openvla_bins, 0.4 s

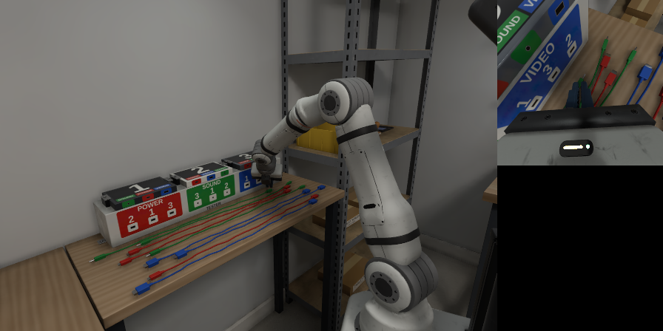R 82 74 1165, 15 53 83, 98 6 -21, 4. Camera 481, -5 -95 -31

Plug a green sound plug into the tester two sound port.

132 124 133 129 162 139 16
